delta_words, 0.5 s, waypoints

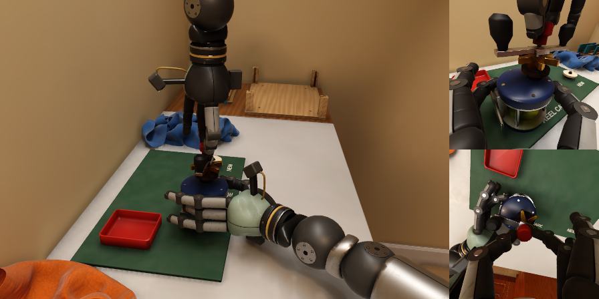R -24 291 613, -1 100 -1, -25 1 97, 19, tips 0 -19 144, 23 78 145, 0 18 146, -23 78 145. L -23 377 591, -73 8 68, 68 0 73, 80, tips 0 52 145, 23 -77 145, 0 -46 147, -23 -77 145. Base. Camera 447, 1 44 90, 100 -3 0

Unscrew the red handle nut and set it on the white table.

R right 1 near 1 ccw 20 close 15t500521490i500500500m500469484r500500500 L right 0 close 15t500462492i500500500m500559479r500500500 B500500500
